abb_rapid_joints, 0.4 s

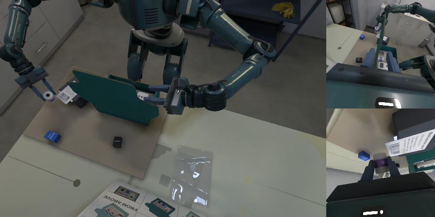R joints 84 64 -94 90 -67 53 127, 534 -286 133, 28 51 -81, -91 40 -7, 36. L joints 65 66 -55 97 -37 67 -66, 466 199 313, 6 -94 -34, -100 -7 0, 35. Torso joints 348. Base. Camera 743 356 810, -43 -17 -89, -36 93 -1
T_ROB_R: MoveAbsJ [83.7,64.5,-94.4,89.6,-67.5,52.5,127.2], vmax, fine, tool0;
T_ROB_R: g_MoveTo 36.3;
T_ROB_L: MoveAbsJ [64.8,66.4,-55.5,96.6,-36.6,67.2,-66.4], vmax, fine, tool0;
T_ROB_L: g_MoveTo 35.5;
Set_torso [348.1];
Set_base [0.0,0.0,0.0];

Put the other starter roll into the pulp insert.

T_ROB_R: MoveAbsJ [91.1,58.7,-95.3,93.9,-72.7,70.7,122.3], vmax, fine, tool0;
T_ROB_R: g_MoveTo 26.0;
T_ROB_L: MoveAbsJ [64.9,66.4,-55.5,96.6,-36.6,67.2,-66.4], vmax, fine, tool0;
Set_base [0.0,0.1,0.0];
